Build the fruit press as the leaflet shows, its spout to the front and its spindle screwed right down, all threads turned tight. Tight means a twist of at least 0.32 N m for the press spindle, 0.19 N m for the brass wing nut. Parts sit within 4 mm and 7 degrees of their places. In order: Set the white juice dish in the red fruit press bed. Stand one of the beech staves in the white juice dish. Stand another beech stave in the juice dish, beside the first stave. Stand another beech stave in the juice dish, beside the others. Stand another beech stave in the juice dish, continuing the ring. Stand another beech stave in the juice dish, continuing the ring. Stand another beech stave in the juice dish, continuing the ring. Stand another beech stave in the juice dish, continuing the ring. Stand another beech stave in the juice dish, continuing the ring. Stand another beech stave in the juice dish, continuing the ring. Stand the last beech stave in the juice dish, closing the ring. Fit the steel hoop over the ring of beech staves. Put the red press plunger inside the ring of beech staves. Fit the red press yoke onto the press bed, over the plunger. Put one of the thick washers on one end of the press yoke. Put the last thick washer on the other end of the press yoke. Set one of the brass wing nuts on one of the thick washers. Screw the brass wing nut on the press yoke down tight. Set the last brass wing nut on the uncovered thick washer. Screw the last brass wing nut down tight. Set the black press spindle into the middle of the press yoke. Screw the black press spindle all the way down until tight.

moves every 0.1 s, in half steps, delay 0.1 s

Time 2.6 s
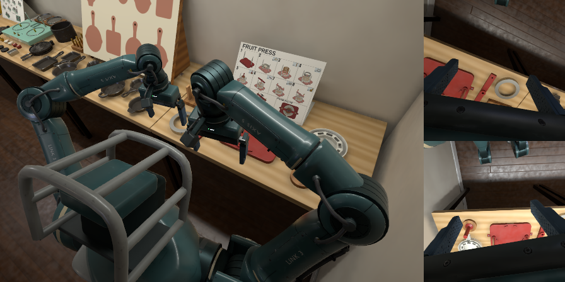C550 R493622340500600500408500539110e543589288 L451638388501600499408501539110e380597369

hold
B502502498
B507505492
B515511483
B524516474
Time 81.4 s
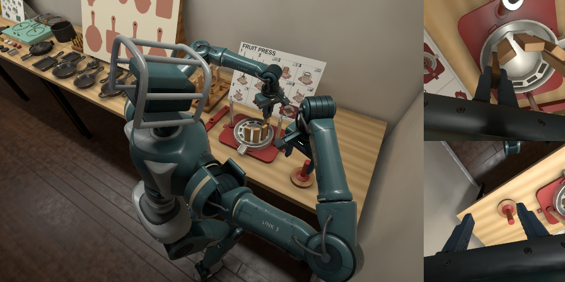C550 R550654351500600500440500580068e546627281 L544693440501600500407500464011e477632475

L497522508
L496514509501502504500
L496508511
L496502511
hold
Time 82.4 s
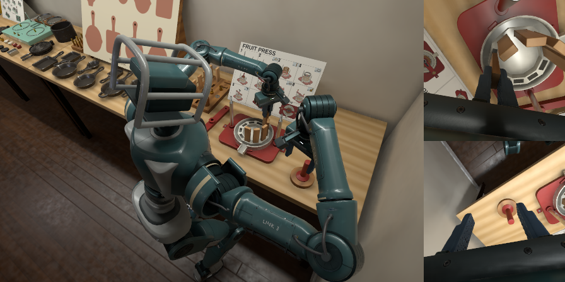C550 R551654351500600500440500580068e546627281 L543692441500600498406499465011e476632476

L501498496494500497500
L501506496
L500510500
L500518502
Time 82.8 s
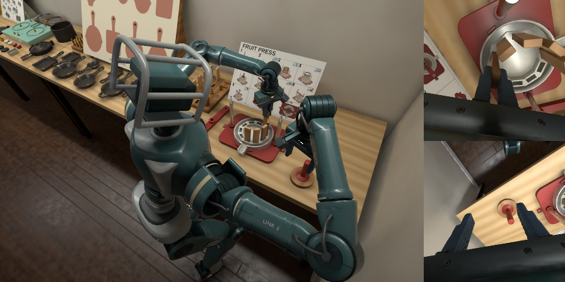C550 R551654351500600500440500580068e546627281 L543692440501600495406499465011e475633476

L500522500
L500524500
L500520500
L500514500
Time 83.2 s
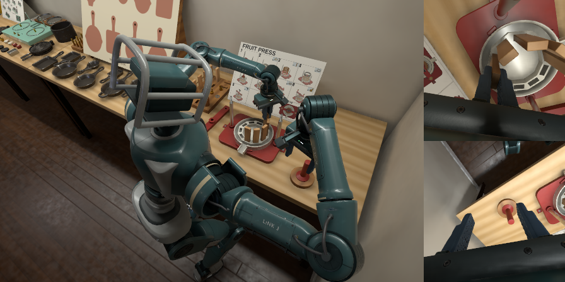C550 R551654351500600500440500580068e546627281 L543697441502600495406500465011e476635477

hold
hold
L500502500500500500515
hold
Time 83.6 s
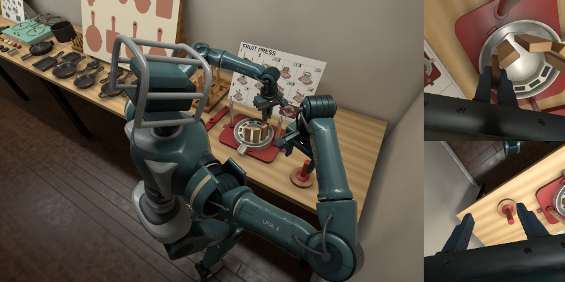C550 R550654351500600500440500580068e546627281 L543698441502600495406500465011e476635477

hold
hold
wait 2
L500488502
L500468502
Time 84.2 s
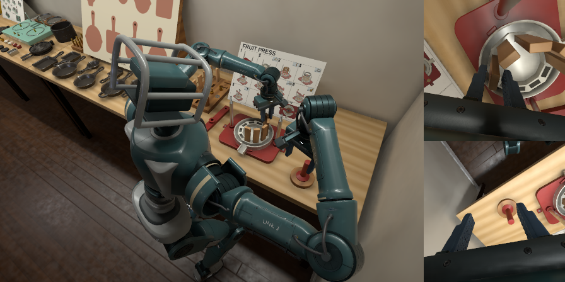C550 R551654351500600500440500580068e546627281 L543698441501600495406500465026e476635477

L487454514500488500500e481470507
L461452536500470500500
L437458560500452500500
L420466575500442500500
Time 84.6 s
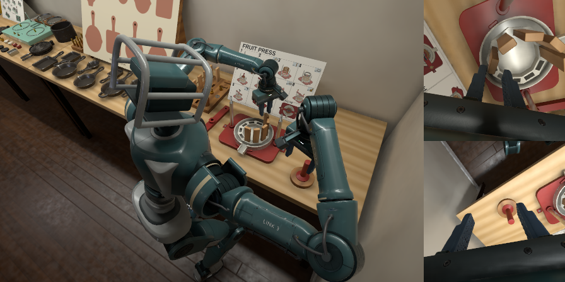C550 R551654351500600500440500580068e546627281 L538689446502600495412500452026e467629482

L415474580502436500500
L410478583502432502500e397482543
L410486583502432502500e394488536
L410492583500434502500e395498530
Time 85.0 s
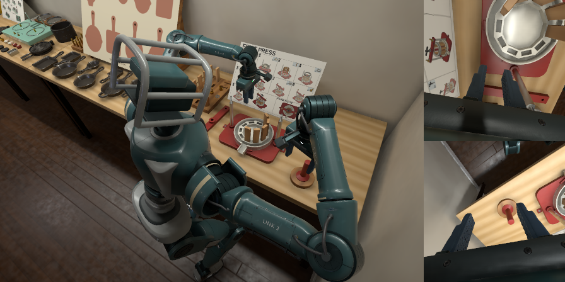C550 R551654351500600500440500580068e546627281 L520683463504600498444500417026e445625491

L410498583500432502500
L408498585502430502500
L408500583502434502503
L408500585499434504500
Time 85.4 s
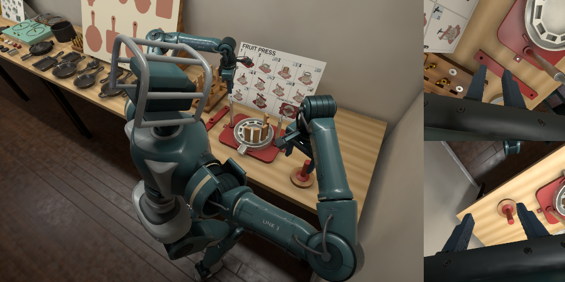C550 R550654351500600500440500580068e546627281 L501682480503600500490500401027e423629496

L410504583499434504500
L417508577502438502500e419528496
L422512571502442502500e426530493
L432514563500448502500e441528491
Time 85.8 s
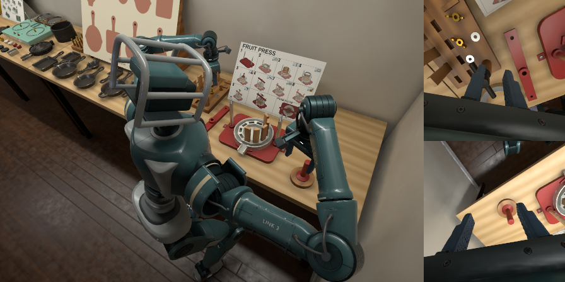C550 R551654351500600500440500580068e546627281 L483683497502600500536500407029e405635495

L439520556500454502500
L442522555500458502500
L442524553500458502500
L442526553500458502500
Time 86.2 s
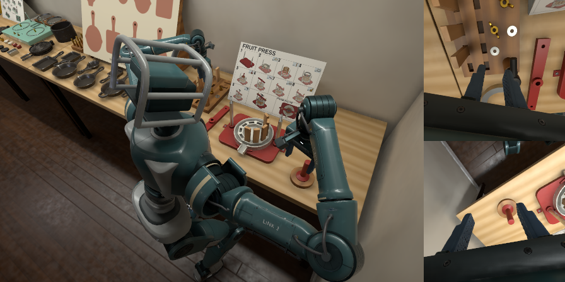C550 R551654351500600500440500580068e546627281 L469688509501600500565499424029e395642493

L449524546502462502500
L461520536502470502500
L476512522500482500500
L490504510500492500500
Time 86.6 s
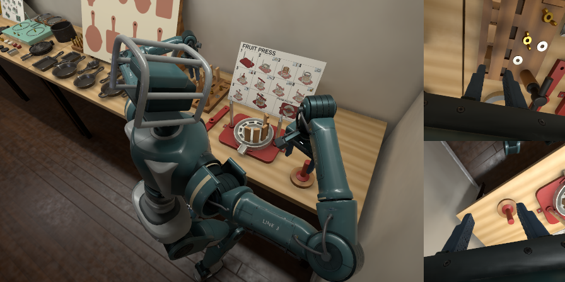C550 R550654351500600500440500580068e546627281 L459692518500600500582500443029e390647492

hold
hold
hold
L500518500
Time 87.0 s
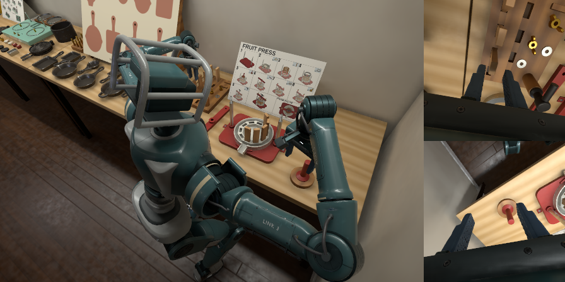C550 R551654351500600500440500580068e546627281 L459692519500600500583500444029e390647492

L498534500
L498542500
L498536500500502500471
L498522500
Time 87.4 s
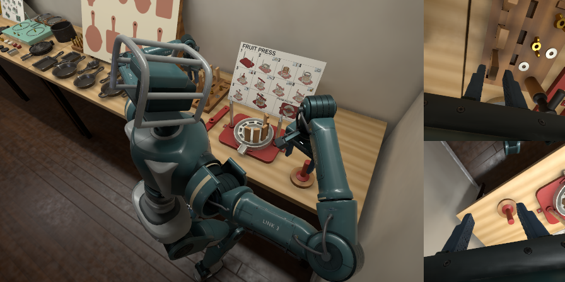C550 R550654351500600500440500580068e546627281 L459699519500600500583500444028e389648491

hold
hold
hold
hold
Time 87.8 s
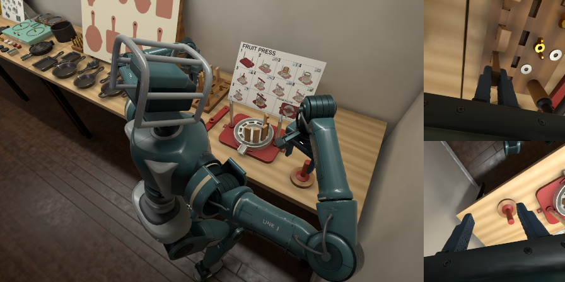C550 R551654351500600500440500580068e546627281 L459701519500600500582500443011e389649491

L500496500
L500478498
L507458497500502500500
L536446492500512500500e527466509
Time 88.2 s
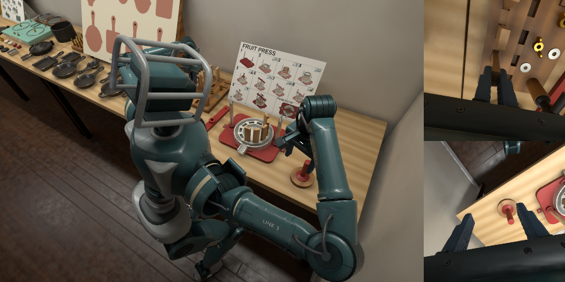C550 R550654351500600500440500580068e546627281 L459697518500600500582500443011e389648491

L567444488500524500500
L591440482500534500500
L604442478500538500500
L611446471500542500500
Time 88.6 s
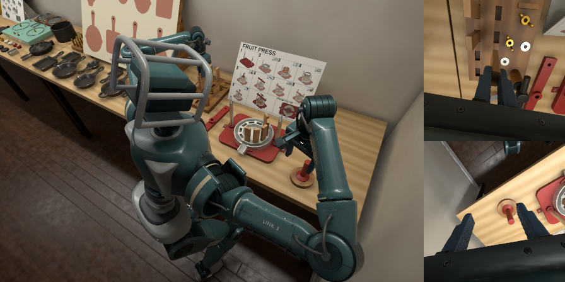C550 R550654351500600500440500580068e546628281 L476684515500600500568500426011e404636495

L613456461500546500500
L612470451500550498500
L612484443500552498500
L605494433500552500500e595476489
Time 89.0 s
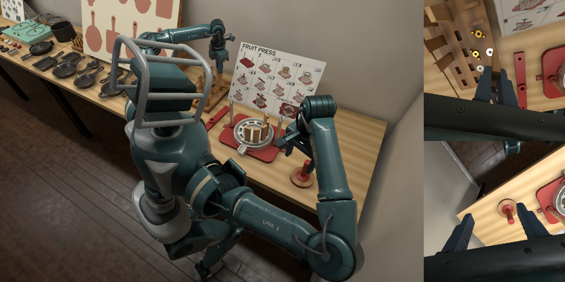C550 R550654351500600500440500580068e546628281 L500678505500600500537500407011e426628495

L599498424500552500500e592480484
L590500415500552498500e585486481
L581502409500552498500e580490476
L572506405500550500500e576494475
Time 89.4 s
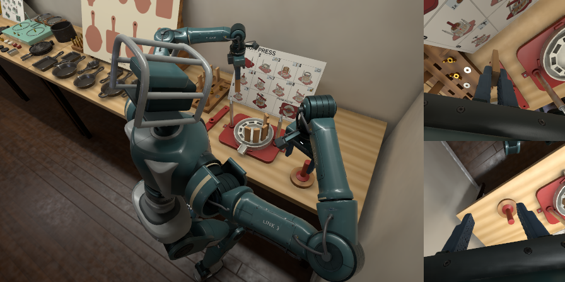C550 R550654351500600500440500580068e546627281 L519678487500600501500501400011e444625491

L561510409498544500500e565498475
L547518417498538500500
L536522423500534500500
L529526428500530500500
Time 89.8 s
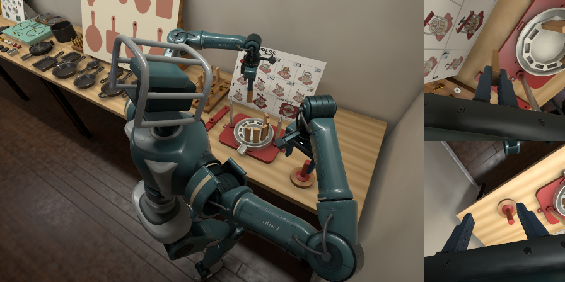C550 R551654351500600500440500580068e546627281 L530681469500600500471500404011e457625486

L527530426500528500500
L525532427498528500500
L525532427498528500500
L521526441500524500500
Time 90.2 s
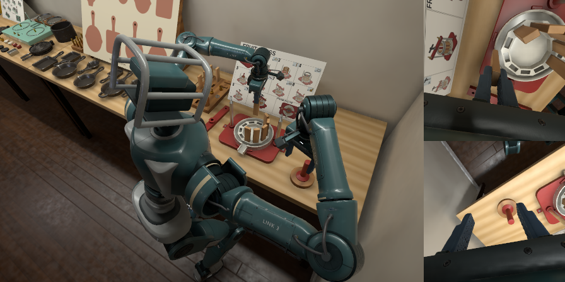C550 R551654351500600500440500580068e546627281 L536688452500600500450500414011e466627482

L516518456500518498500
L508508477
L501504492
hold
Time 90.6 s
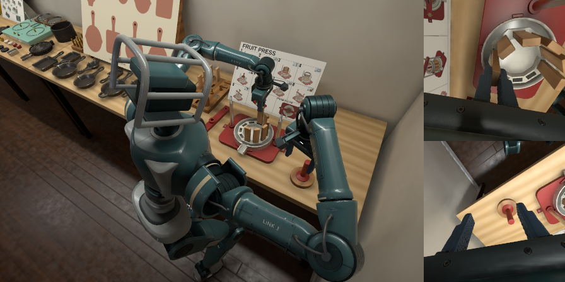C550 R550654351500600500440500580068e546627281 L538690448500600500445500417011e470628480

L500500500
hold
L500500502
L497504504
L497508504498500502500
L500512502
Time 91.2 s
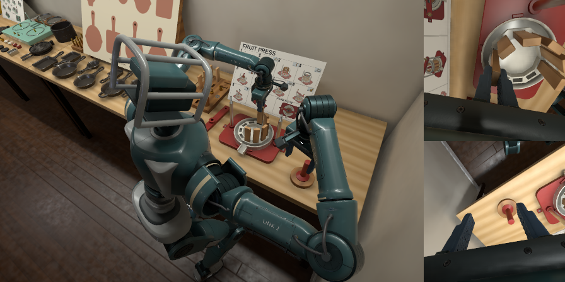C550 R550654351500600500440500580068e546627281 L537690448500600500445500417011e469629480

L500518500
L500522500
L500524500e502500498
L500520500e502500498
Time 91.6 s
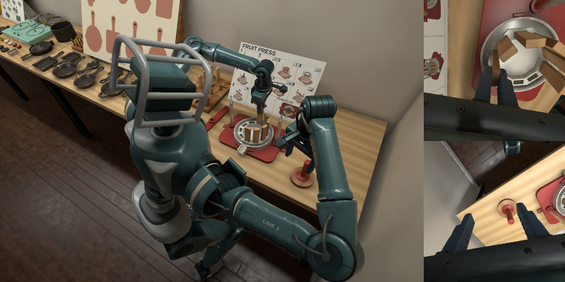C550 R551654351500600500440500580068e546627281 L537694448500600499445499417011e470630480

L500512500e500502500
Le500504502
hold
hold
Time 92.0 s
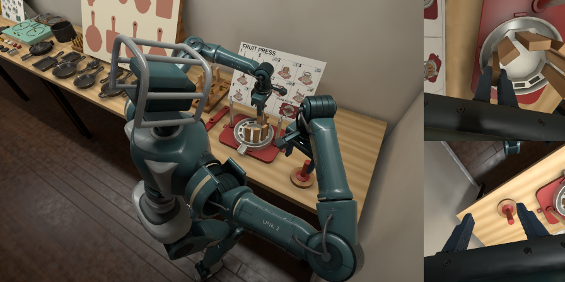C550 R550654351500600500440500580068e546627281 L537696448500600499445499417011e470631480

L500502500500500500515
hold
hold
hold
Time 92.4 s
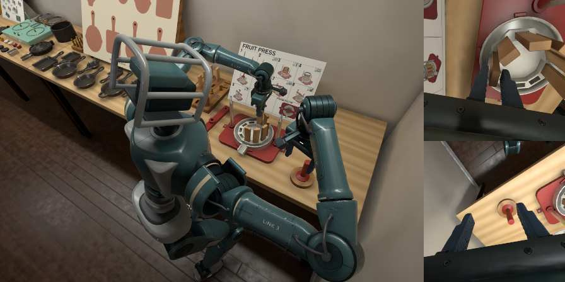C550 R551654351500600500440500580068e546627281 L537697448500600499445499417026e470631480

L500496500
L500478500
L497458506500498500500
L474454532500484500500
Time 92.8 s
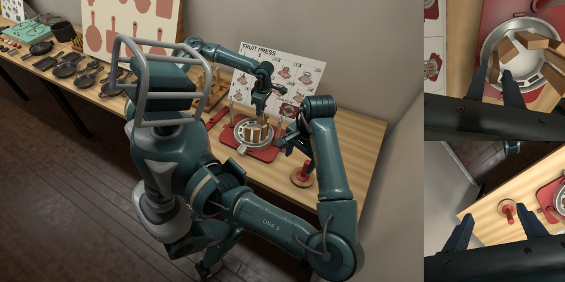C550 R551654351500600500440500580068e546627281 L537692449500600499445499416026e469629480

L446462562500466500500
L426474584500454500500
L421484591500450500500
L418488595500448500500e400496539
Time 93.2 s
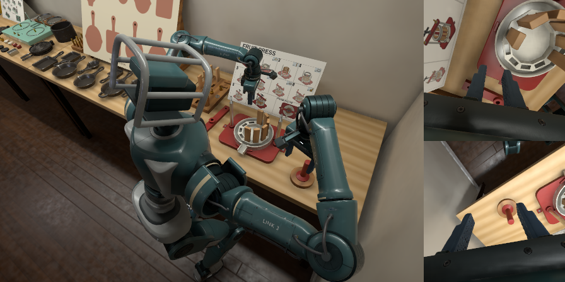C550 R550654351500600500440500580068e546627281 L524686464501600499472499404026e452626489

L416492595500448500500e401498531
L414496594500448502500
L414498596502446502500
L416500595502448500500
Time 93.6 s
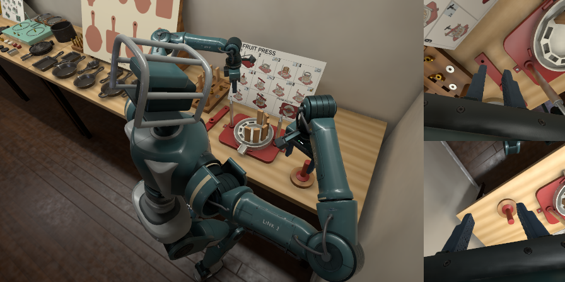C550 R550654351500600500440500580068e546627281 L506685484501600499510499401026e431628495

L416500597502448500500
L418502593500448502500
L421504591500450502503e429520500
L428508583500456502500e440520497
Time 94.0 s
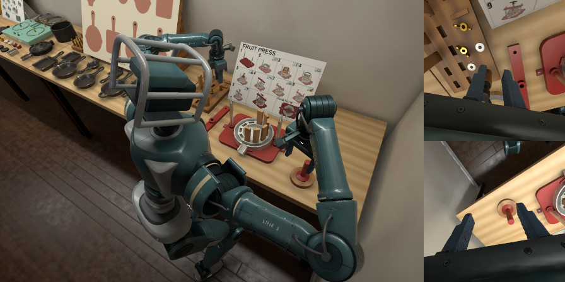C550 R551654351500600500440500580068e546627281 L489685504501600499546499411027e414633496

L436512572502460500500e450522497
L442516565502464500500e460520497
L446516562502466500500
L447520560500468502500
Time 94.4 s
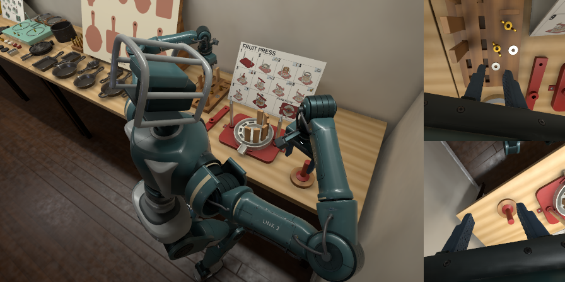C550 R550654351500600500440500580068e546627281 L476688518501600500569499427029e404637496

L447522560500468502500
L457518549500472500500
L467512537502480500500
L484506520502490500500
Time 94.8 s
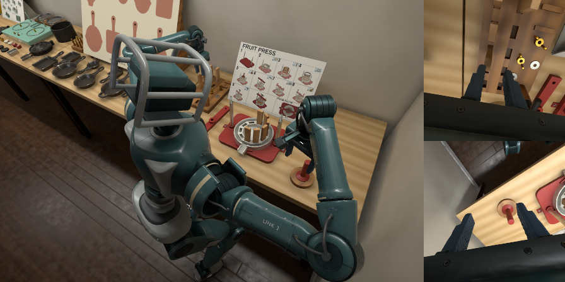C550 R550654351500600500440500580068e546627281 L466692529500600500582500443029e400641495

L495502507
hold
hold
L500518498
L500536498
